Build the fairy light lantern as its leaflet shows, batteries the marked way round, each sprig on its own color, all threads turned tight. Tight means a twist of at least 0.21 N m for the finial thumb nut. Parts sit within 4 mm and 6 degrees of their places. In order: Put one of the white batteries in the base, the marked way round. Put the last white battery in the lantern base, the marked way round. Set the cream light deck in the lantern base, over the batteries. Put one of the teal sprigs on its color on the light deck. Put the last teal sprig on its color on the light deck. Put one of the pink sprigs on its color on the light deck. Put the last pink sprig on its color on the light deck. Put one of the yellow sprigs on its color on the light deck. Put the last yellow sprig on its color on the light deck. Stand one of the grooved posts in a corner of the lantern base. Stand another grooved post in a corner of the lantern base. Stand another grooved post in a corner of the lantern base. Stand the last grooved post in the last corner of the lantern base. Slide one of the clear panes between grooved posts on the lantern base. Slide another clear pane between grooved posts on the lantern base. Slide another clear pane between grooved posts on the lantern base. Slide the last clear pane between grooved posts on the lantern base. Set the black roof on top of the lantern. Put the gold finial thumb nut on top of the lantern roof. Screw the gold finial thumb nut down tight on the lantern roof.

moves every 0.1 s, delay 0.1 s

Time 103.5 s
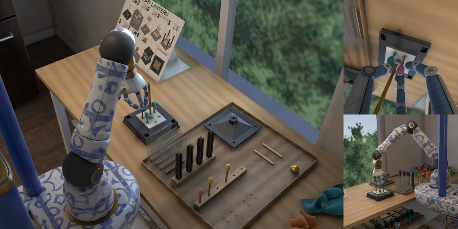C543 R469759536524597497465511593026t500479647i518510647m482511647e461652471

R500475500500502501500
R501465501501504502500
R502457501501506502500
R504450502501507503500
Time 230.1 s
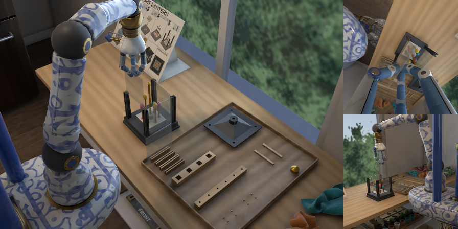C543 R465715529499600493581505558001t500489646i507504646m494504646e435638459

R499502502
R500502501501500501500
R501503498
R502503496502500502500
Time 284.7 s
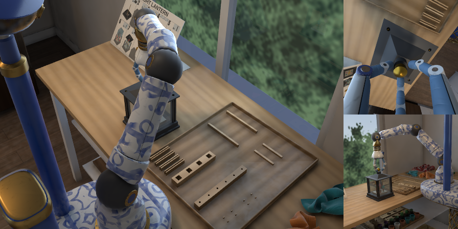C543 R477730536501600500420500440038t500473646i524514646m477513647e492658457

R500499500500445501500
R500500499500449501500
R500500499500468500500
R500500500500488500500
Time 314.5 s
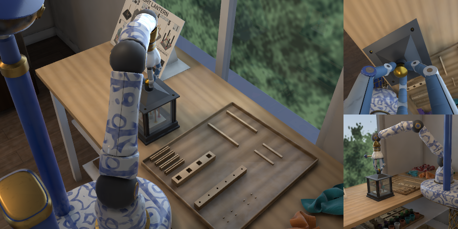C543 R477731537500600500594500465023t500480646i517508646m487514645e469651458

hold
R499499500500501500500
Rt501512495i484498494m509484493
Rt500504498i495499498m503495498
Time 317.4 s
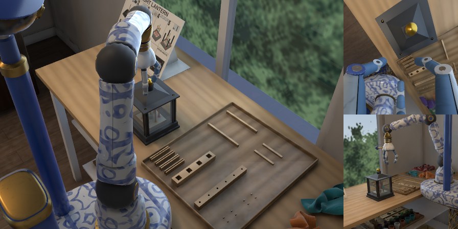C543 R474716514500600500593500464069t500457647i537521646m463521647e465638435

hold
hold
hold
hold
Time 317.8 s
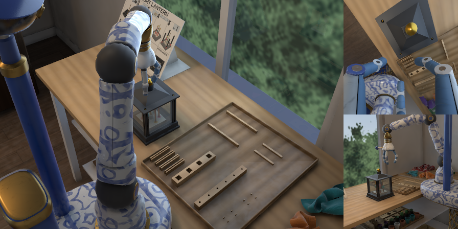C543 R474716514500600500593500464069t500457647i537521646m463521647e465638435

hold
hold
hold
hold
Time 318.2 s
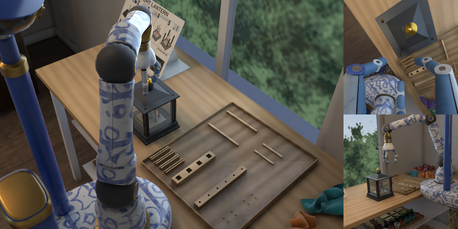C543 R474716514500600500593500464069t500457647i537521646m463521647e465638435

done
